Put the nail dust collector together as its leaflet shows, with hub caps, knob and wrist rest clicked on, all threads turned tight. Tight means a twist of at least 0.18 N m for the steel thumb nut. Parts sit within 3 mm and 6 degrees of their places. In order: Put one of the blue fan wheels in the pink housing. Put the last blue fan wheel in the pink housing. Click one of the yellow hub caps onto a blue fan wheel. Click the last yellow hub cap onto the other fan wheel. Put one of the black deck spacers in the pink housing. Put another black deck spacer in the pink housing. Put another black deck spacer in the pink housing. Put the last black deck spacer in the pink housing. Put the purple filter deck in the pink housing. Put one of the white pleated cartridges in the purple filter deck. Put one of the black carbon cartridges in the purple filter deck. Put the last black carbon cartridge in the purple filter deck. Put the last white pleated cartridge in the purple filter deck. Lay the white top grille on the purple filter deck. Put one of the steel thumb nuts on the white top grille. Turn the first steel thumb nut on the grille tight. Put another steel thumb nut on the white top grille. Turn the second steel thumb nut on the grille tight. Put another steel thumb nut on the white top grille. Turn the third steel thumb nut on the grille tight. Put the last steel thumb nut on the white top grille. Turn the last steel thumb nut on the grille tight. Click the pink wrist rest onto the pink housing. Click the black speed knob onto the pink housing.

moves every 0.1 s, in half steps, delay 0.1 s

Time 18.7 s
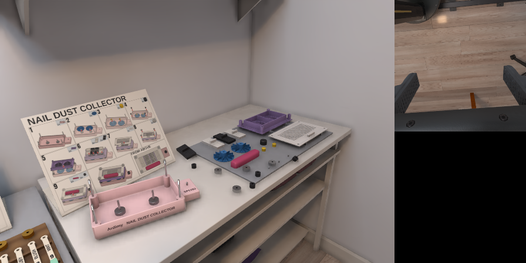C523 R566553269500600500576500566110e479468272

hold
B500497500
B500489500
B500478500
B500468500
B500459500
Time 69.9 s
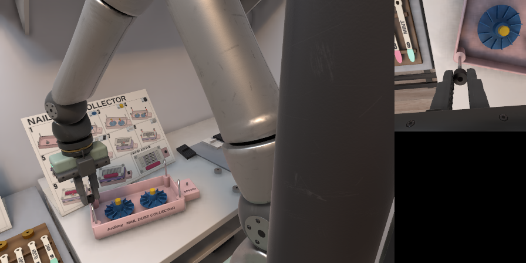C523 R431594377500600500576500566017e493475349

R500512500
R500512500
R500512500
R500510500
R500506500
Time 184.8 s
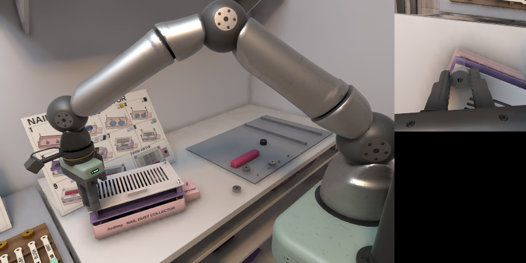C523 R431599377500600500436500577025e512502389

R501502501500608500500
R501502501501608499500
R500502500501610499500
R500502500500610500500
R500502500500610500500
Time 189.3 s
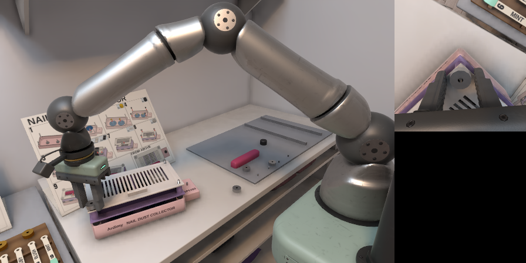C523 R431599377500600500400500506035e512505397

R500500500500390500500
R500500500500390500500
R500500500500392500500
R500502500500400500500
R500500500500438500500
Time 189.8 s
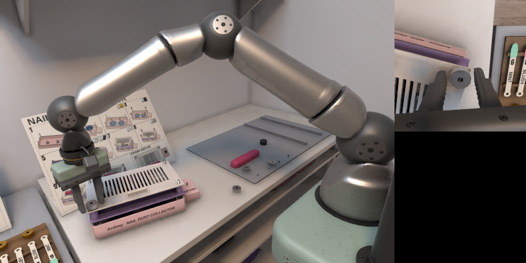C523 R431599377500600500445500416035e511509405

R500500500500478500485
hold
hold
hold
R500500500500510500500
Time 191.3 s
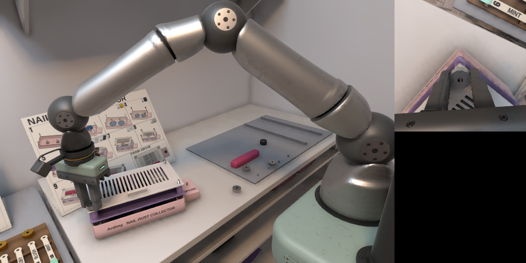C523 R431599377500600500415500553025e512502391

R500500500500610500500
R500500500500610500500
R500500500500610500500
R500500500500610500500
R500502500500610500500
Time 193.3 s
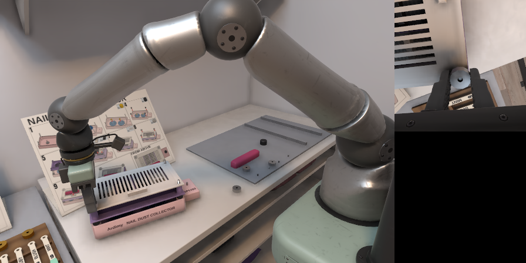C523 R431599377499600500538500407024e512502361

hold
hold
R500500500
hold
hold
hold
R500500500500500500511
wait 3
R500500500500482500500
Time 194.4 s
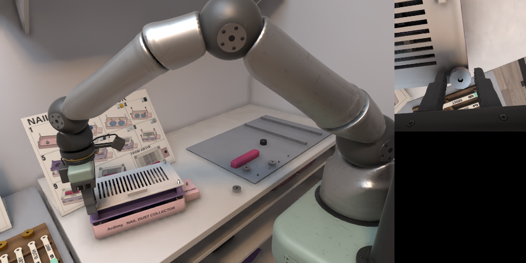C523 R431599377499600500537500407035e512502361

R500500500500438500500
R501500501500404500500
R501500501500392500500
R500500500501390499500
R500500500501390499500
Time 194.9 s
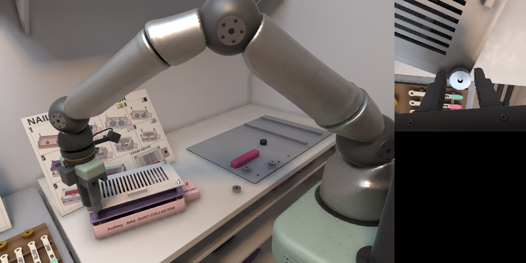C523 R431599377500600500590500457035e512501368

R500500500499390499500
R500500500499392499500
R500500500500392500500
R500500500500390500500
R500500500500390500500
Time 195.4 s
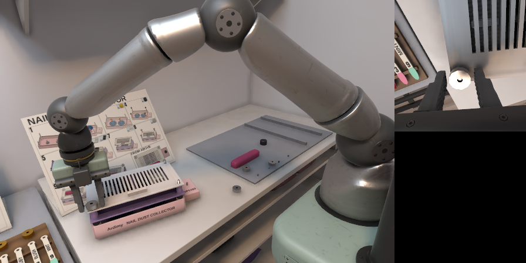C523 R431599377500600500582500557035e512500377

R500500500500390500500
R500500500499390499500
R500500500499392499500
R500500500500390500500
R500500500500390500500
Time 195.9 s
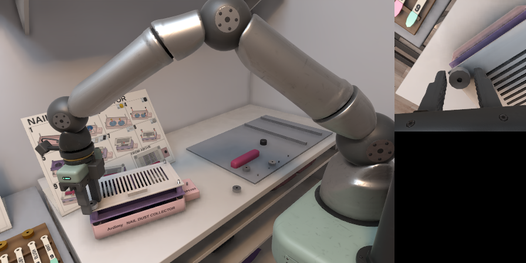C523 R431599377500600500491500600035e512501386

R500502500500392500500
R500502500500392500500
R500500500500390500500
R500500500500390500500
R500500500500392500500
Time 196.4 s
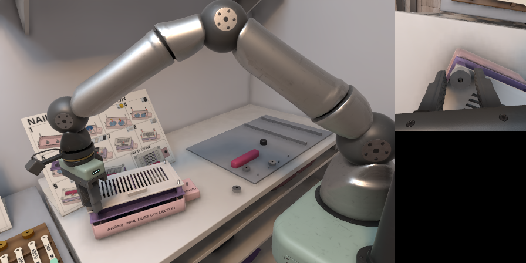C523 R431599377500600500409500541035e512503394

R500500500500390500500
R500500500500390500500
R500500500500390500500
R500500500500390500500
R500500500500392500500
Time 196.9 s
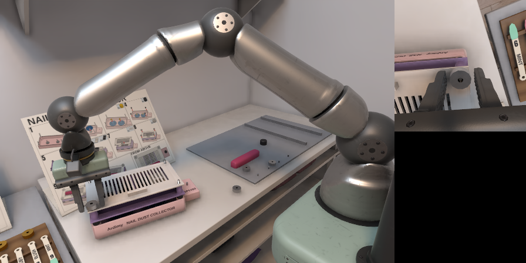C523 R431599377500600500420500440035e512507402

R500500500500408500500
R500500500500450500500
R500500500500486500485
hold
hold
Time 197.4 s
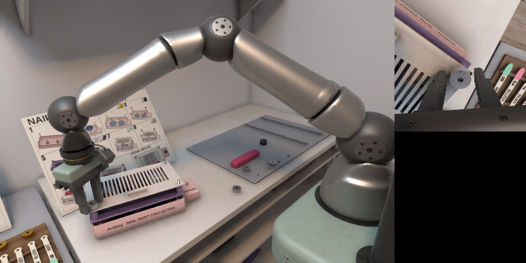C523 R431599377500600500462500408025e511509405

hold
R500502500500518500500
R500502500500558500494
R500502500500590500500
R500502500500600500500
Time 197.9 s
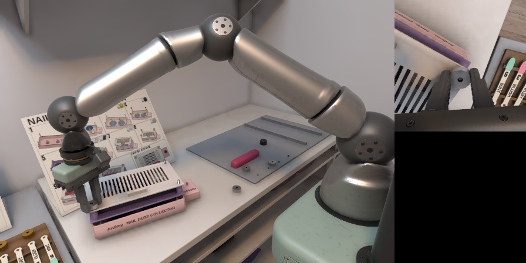C523 R431599377500600501436500423024e512507402

R500502500500602500500
R500502500500600500500
R500502500500600500500
R500502500500602500500
R500502500500602500500
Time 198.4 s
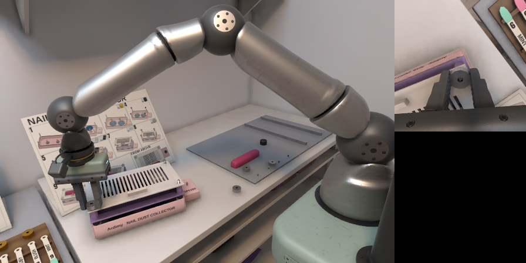C523 R431599377500600500400500510024e512504395

R500502500500602500500
R500502500500602500500
R500502500500602500500
R500502500500602500500
R500502500500600500500
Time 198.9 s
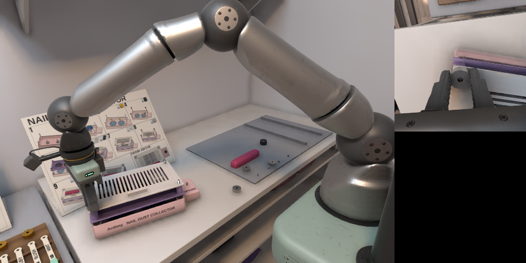C523 R431599377500600500453500588024e512501387

R500502500500600500500
R500502500500602500500
R500502500500600500500
R500502500500592500500
R500502500500584500500
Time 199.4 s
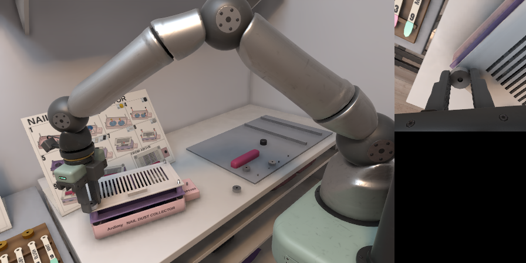C523 R431599377500600500545500589024e512500379

R500502500500582500500
R500502500500582500500
R500502500500584500500
R500502500500584500500
R500502500500584500500
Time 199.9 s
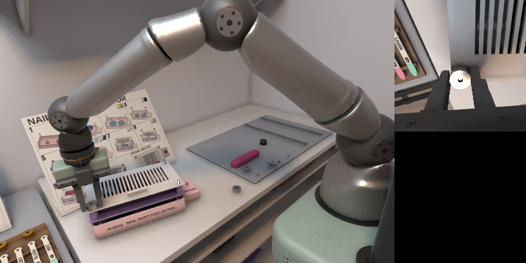C523 R431599377500600500595500532026e512500373

R500500500500584500490
R500500500500584500490
R500500500500570500500
R500500500500538500504
hold
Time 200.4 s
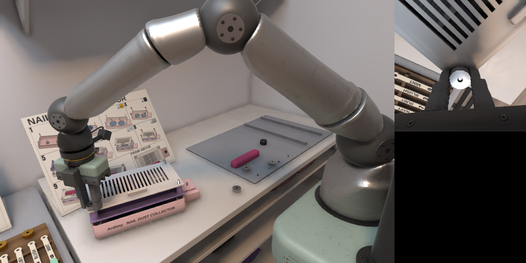C523 R431599377500600500593500464025e512501368

hold
hold
hold
R500500500500530500500
R500500500500560500500
R500500500500570500500
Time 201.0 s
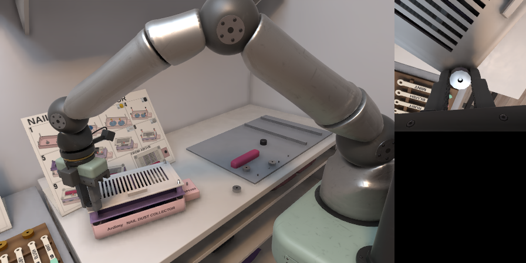C523 R431599377500600500586500448026e512501366

R500500500500570500490
R500500500500568500500
R500500500500564500500
R500500500500538500504
R501500501500516500500
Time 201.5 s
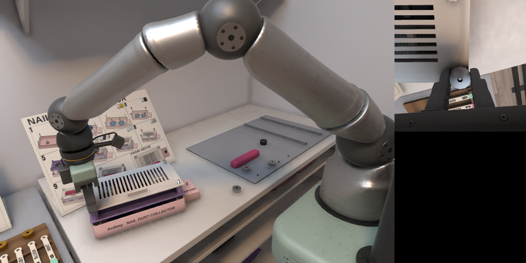C523 R431599377500600500541500409025e512502361

hold
hold
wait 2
R500500500500502500511
hold
hold
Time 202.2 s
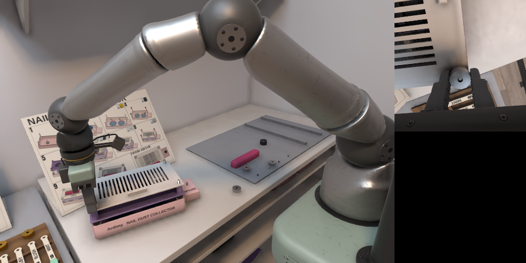C523 R431599377500600500538500408036e512502361

hold
hold
hold
R501476501
R510452504500496500504
R539446518500476500500
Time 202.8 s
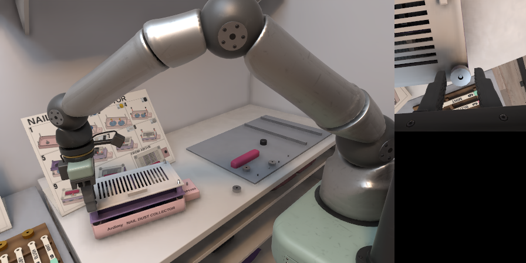C523 R432594378499600500539500408036e514500362

R571456534501454499500
R595478547500438500500
R611504552500428500500
R616516555501424499500
R616516555501424499500
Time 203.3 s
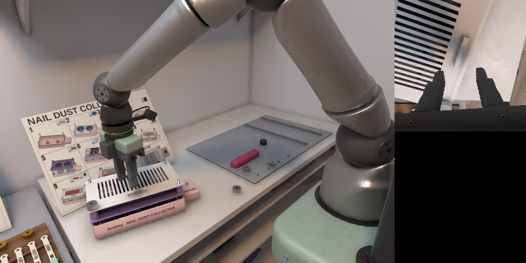C523 R459590390499600500584501446040e533482371

R615518556499424499500
R615518556499424499500
R615518556501426499500
R616518555501426499500
R615518553501426499500
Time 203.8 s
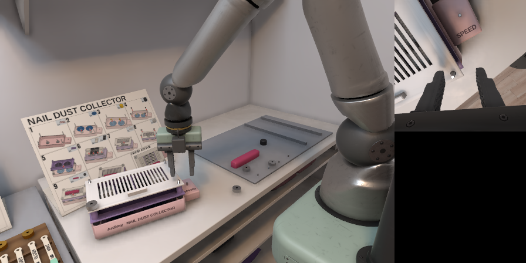C523 R491595405499600500599501515040e551472382

R613518555501424499500
R612522553500420497500
R608530552499422499500
R583544540500444500500
R556556527501468499500
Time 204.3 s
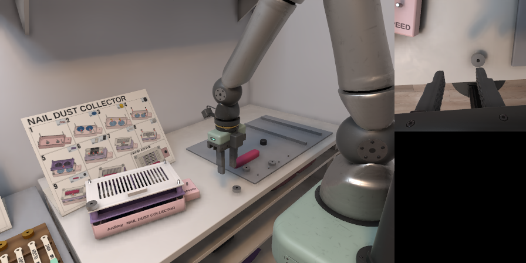C523 R520603418499600500568501574040e562469389

R529558513
R510548504
R500526500500500500500
R499508501
hold
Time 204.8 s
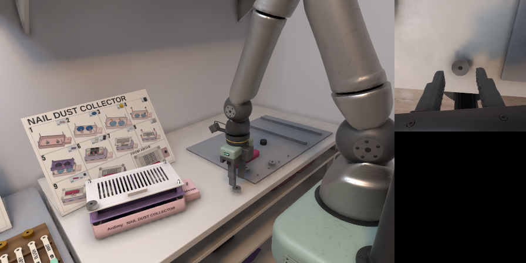C523 R524613420500600500563500578040e554473395

hold
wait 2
R500518500
R500536500
R500540500
R500532500
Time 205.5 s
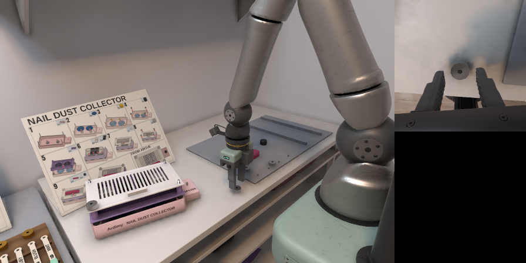C523 R524619420500600500563500578040e548476399

R500518500
hold
hold
R500500500500500500460
hold
